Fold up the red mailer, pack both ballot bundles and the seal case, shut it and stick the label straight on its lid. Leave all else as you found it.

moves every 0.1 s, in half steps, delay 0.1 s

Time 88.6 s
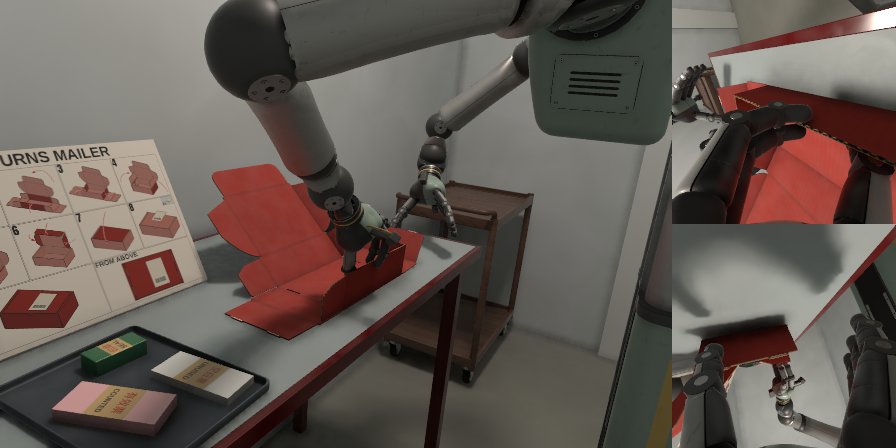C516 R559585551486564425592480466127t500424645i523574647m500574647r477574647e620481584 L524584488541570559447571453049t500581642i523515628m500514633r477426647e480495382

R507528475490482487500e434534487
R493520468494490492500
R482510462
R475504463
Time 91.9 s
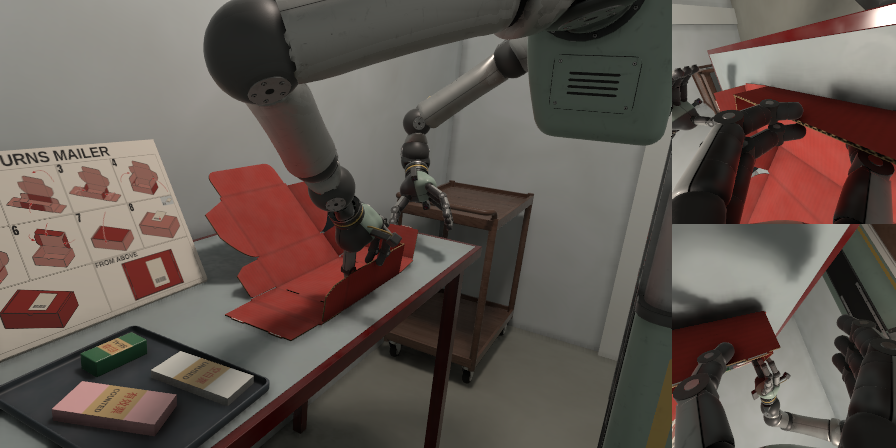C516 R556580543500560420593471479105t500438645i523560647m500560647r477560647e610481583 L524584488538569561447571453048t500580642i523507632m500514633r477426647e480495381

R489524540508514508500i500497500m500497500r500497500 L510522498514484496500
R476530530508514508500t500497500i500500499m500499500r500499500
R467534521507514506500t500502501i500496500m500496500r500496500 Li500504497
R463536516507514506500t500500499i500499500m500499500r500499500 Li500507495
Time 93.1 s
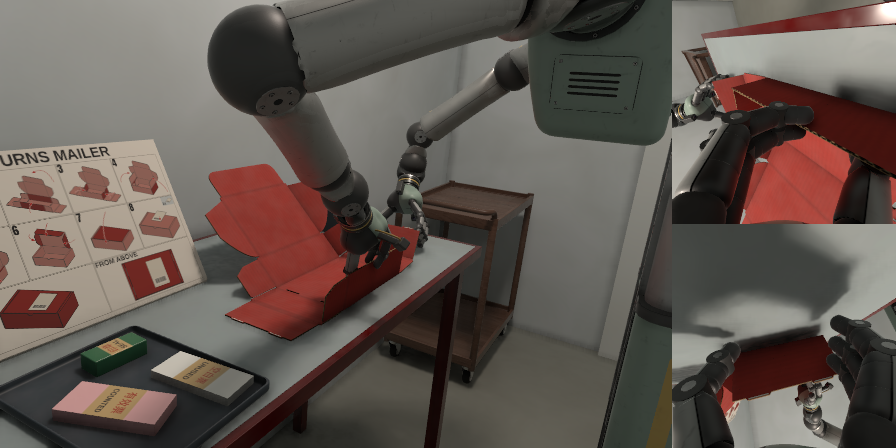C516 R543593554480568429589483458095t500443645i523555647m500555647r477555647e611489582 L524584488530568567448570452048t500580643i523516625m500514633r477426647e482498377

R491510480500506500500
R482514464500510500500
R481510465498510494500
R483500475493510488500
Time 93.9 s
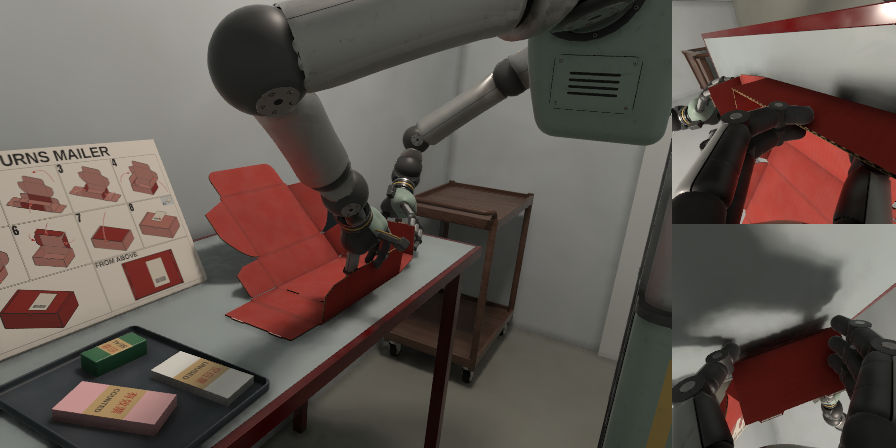C516 R538593545478565427581471449095t500443645i523555647m500555647r477556646e611492581 L524584488530568567448570452048t500580643i523515625m500514633r477426647e482498377

R494498492494506492500
hold
Rt500500501
hold
R499502498499500498500
R495500493494496496500r500499501
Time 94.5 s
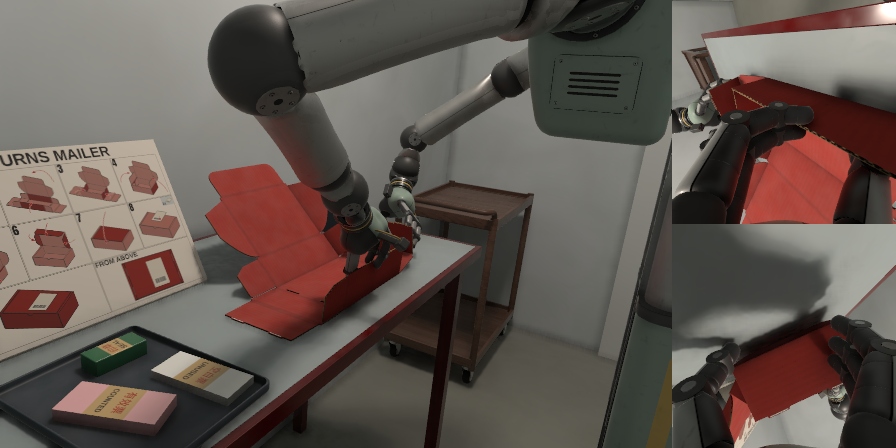C516 R537592544478563426578465448095t500443645i523555647m500555647r477556646e609493581 L524584488530568567448570452048t500580643i523515625m500514633r477426647e482498377

R490498487490490491500
R487498486488486492500
R486498488489484494500r500499500
R489496490495482498500t500500499
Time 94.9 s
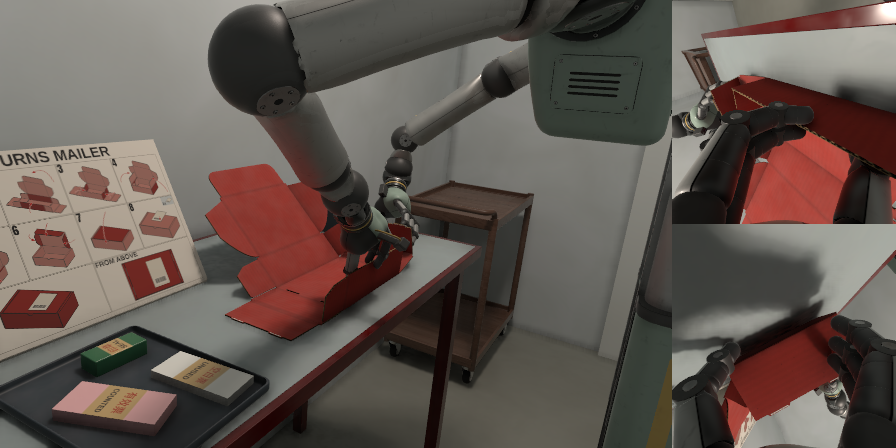C516 R535591542486560421579459455095t500443646i523555647m500555647r477556647e601494579 L524584488530568567448570452048t500580643i523515625m500514633r477426647e482498377

R491492489498480501500
R493488488500484504500
R491484484503490507500
R491478478508500508500 Li500492507
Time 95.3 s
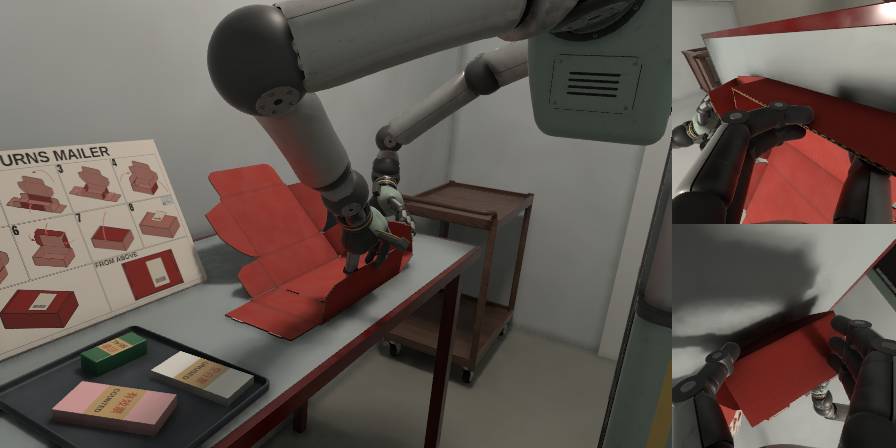C516 R534589541496558418584458466095t500443645i523555647m500555647r477555647e591492576 L524584488530568567448570452048t500580643i523515625m500514633r477426647e482498377

R490474472508506509500 Li500490508
R495482478505506507500
R499494492502502504500t500503501 L509522501i500491506
Li500495504
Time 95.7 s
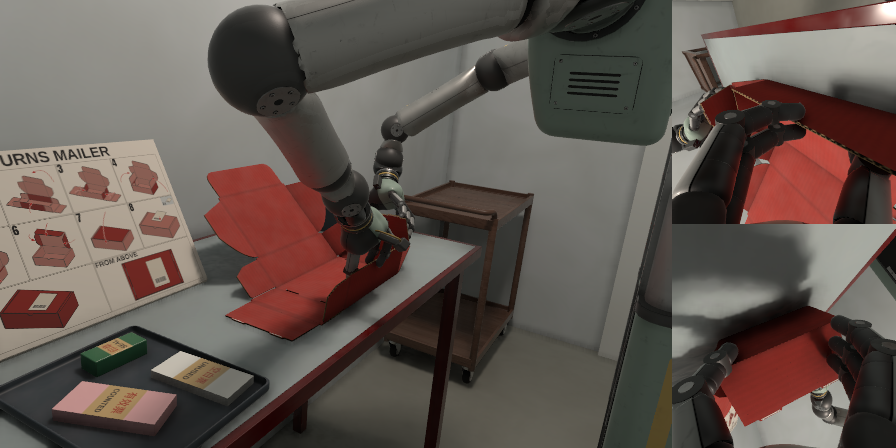C516 R532585537491561422585464462097t500441644i523555647m500555647r477555647e599490579 L524584488530568567447570452048t500579643i523508632m500514633r477426647e482498377

Rr500500499 Li500501500
Rt500503501
hold
Rt500503501
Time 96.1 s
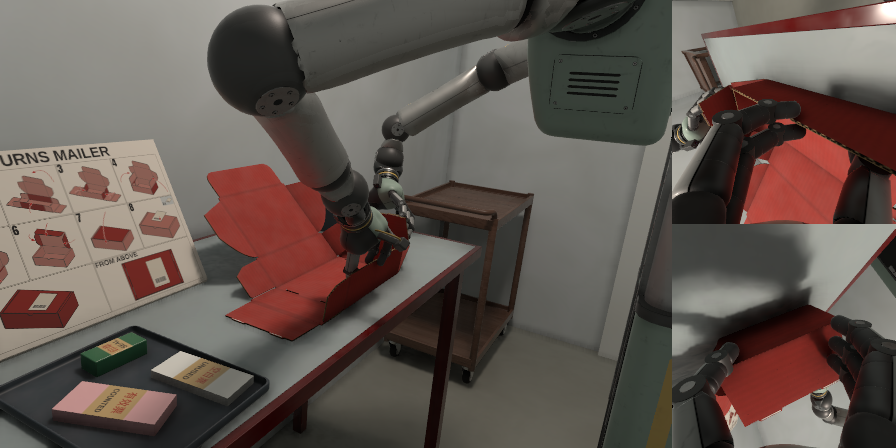C516 R532584537490561422586465462096t500442645i523555647m500555647r477555646e599490579 L524584489530568567448570452048t500579643i523506634m500514633r477426647e482498377

hold
R500502496501500502500r500500501
R492494477505508507500e528496510
R485488461509516511500t500503500r500500501
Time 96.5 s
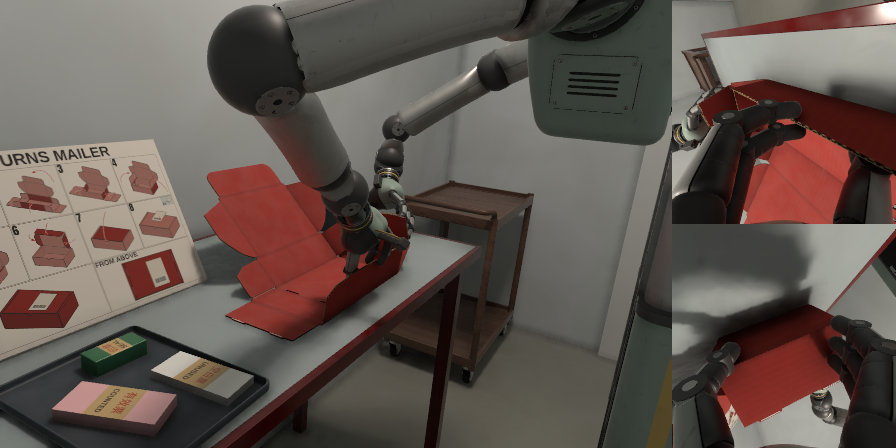C516 R531584536489562422586466461095t500443645i523555647m500555647r477556646e599490579 L524584489530568566448570452048t500580643i523506634m500514633r477426647e482498377

R484488452508522514500t500502500
R484492457507522512500
R484496472508522508500
R484504487509522505500t500500499
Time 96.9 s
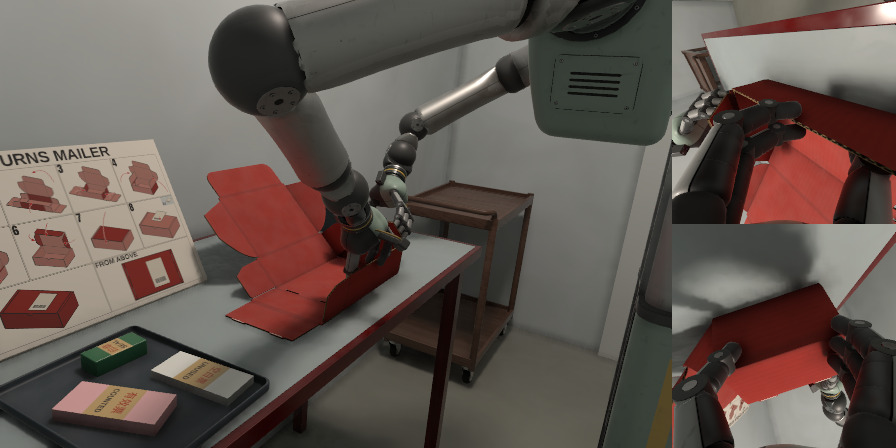C516 R527581527472565429581476446095t500445645i523555647m500557646r477556647e611490582 L524584489530568567448570452048t500580642i523506633m500514633r477426647e482498377

R490506502508524503500t500499500
R497506508506524499500t500498500m500496501
R499506507503516501500m500492502
Rm500491502
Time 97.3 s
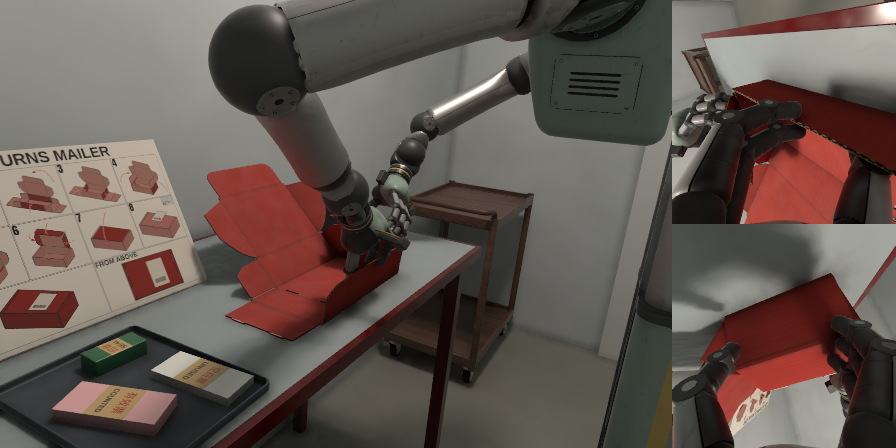C516 R526581527461567437571479433101t500444645i523555647m500562645r477556647e618491582 L524584489530568567448570452048t500580642i523506633m500514633r477426647e482498377

Rm500489502
Rm500488502
Rm500486502
Rt500497500i500503500m500489502r500503500
R494508502496502502500t500493500i500507500m500493503r500507500
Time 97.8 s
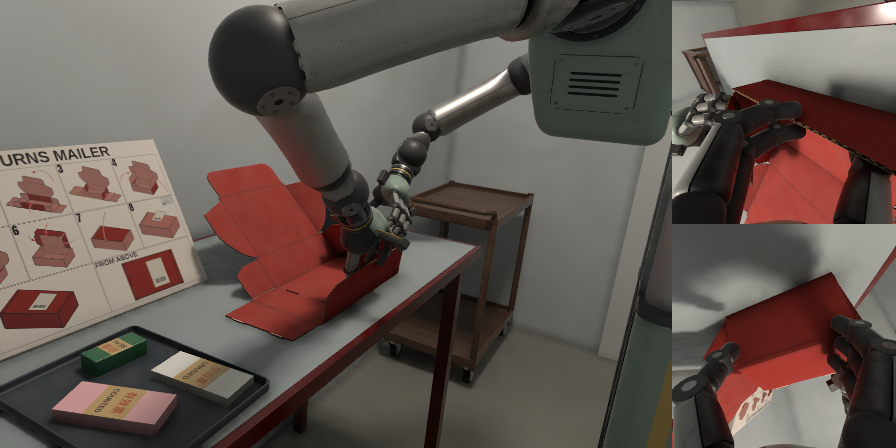C516 R526581527461567437571478433100t500443645i523555647m500561646r477556647e619491582 L524584489530568567448570452048t500580642i523506633m500514633r477426647e482498377

R492508506491500504500t500490500i500510500m500497503r500509500 L508522499506498489500
R480508513495496509500t500490500i500510500m500502503r500511499 L506522499505494487500
R466506521501492513500t500489500i500508501m500503503r500511500 L504522500507488486500
R457506527501494508500t500494501i500509500m500505502r500509500 L504522500507486486500
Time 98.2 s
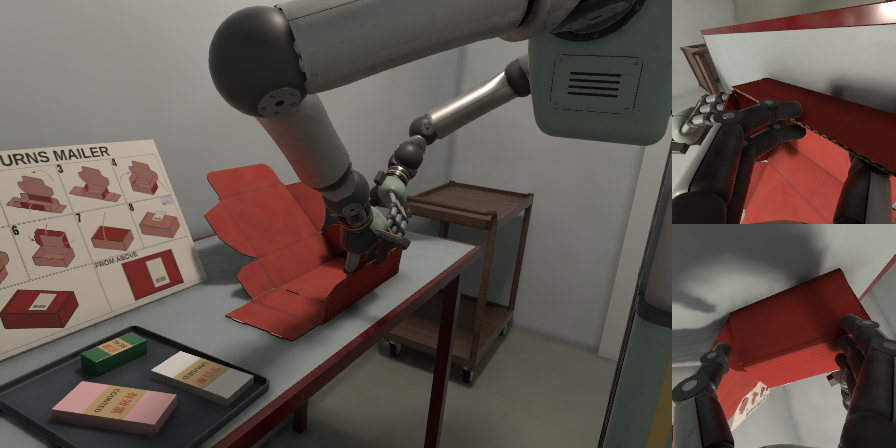C516 R523581529460562433574479436117t500432645i523567647m500566647r477567647e617492582 L524584489529568567450571450048t500580642i523507633m500514633r477426647e482498377

R454508529497498499500m500504501 L504522500507488486500
R449510528496498495500t500496500m500502501r500501500 L508522499507492486500
R449508528496498495500t500497499m500500501
R454508524496496495500m500498501
